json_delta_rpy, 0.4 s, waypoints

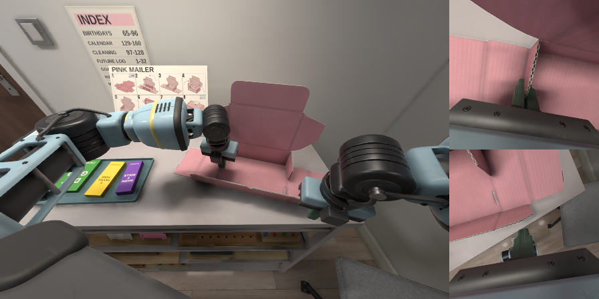R 442 -124 62, 15 -1 -99, 0 -100 1, 0. L 564 158 17, 22 1 -98, 2 -100 -1, 2. Base. Camera 214 27 427, 70 24 -67, 33 -95 0

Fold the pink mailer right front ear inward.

{"right": {"position": {"x": 24.6, "y": -2.1, "z": -5.5}, "rotation": {"roll": 0.0, "pitch": 0.1, "yaw": 0.0}}, "left": {"position": {"x": -2.1, "y": 0.9, "z": -11.6}, "rotation": {"roll": 0.6, "pitch": 1.1, "yaw": -0.5}, "grip": 0.00}, "base": {"forward": 0.1, "left": 0.0, "turn_left": 0.0}}
